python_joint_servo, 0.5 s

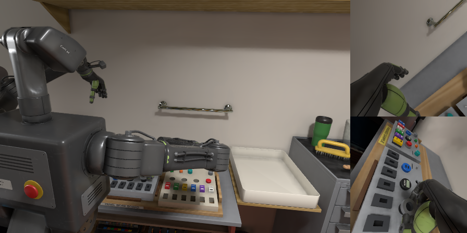R joints 69 46 -89 98 91 -45 -31, 454 -108 71, 0 -1 -100, 23 97 -1, 18, tips 17 23 107, 17 68 108, 6 45 63, -10 43 56, -22 42 51. L joints 103 36 -69 97 71 -98 56, 529 148 427, 0 0 -100, -100 0 0, 96, tips 15 12 123, 21 -106 124, 4 -106 125, -13 -107 122, -28 -104 102. Torso joints 463. Base. Camera -393 -434 681, 93 20 -31, 22 -98 3
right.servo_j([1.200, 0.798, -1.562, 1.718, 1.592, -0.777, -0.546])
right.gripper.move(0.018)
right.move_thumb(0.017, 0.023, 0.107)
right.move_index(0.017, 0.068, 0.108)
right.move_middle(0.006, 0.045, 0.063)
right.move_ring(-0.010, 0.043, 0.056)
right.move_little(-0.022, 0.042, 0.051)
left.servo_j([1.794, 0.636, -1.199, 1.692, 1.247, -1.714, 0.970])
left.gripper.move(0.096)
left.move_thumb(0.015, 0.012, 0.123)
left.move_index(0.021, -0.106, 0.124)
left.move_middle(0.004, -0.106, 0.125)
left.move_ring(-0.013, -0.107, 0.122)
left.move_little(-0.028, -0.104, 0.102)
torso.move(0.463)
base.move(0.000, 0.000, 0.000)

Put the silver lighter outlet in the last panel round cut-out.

right.servo_j([1.175, 0.789, -1.565, 1.697, 1.584, -0.759, -0.563])
right.gripper.move(0.003)
right.move_thumb(0.017, 0.029, 0.105)
right.move_index(0.019, 0.060, 0.105)
right.move_little(-0.021, 0.042, 0.051)
